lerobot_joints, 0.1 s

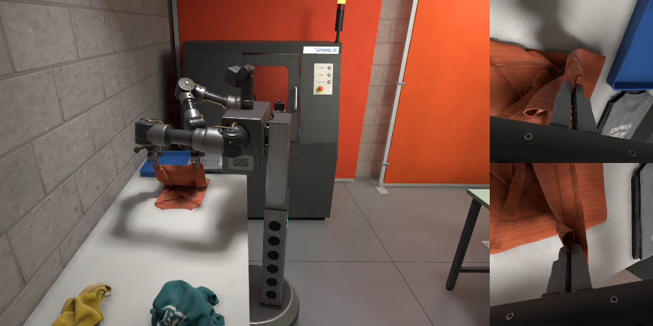R joints 113 -9 -118 129 -72 12 29, 349 -119 203, 7 -40 -92, 17 -90 40, 3. L joints 93 2 -100 76 -57 7 -3, 575 -77 202, 7 -40 -91, 17 -90 41, 4. Torso joints 797. Base. Camera -210 1519 934, 16 -91 -39, -98 -18 1
{"right_j1.pos": 112.7, "right_j2.pos": -9.4, "right_j3.pos": -118.2, "right_j4.pos": 128.5, "right_j5.pos": -72.0, "right_j6.pos": 11.8, "right_j7.pos": 29.5, "right_grip.pos": 3, "left_j1.pos": 93.0, "left_j2.pos": 2.5, "left_j3.pos": -100.2, "left_j4.pos": 76.5, "left_j5.pos": -56.8, "left_j6.pos": 7.0, "left_j7.pos": -2.5, "left_grip.pos": 3, "t1.pos": 797.4, "forward.pos": 0.0, "left.pos": 0.0, "turn_left.pos": 0.0}

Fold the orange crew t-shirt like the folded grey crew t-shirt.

{"right_j1.pos": 112.8, "right_j2.pos": -7.8, "right_j3.pos": -119.0, "right_j4.pos": 130.6, "right_j5.pos": -71.2, "right_j6.pos": 11.5, "right_j7.pos": 32.1, "right_grip.pos": 0, "left_j1.pos": 93.2, "left_j2.pos": -1.4, "left_j3.pos": -100.8, "left_j4.pos": 72.5, "left_j5.pos": -57.0, "left_j6.pos": 8.9, "left_j7.pos": -4.5, "left_grip.pos": 0, "t1.pos": 797.4, "forward.pos": 0.0, "left.pos": 0.0, "turn_left.pos": 1.6}
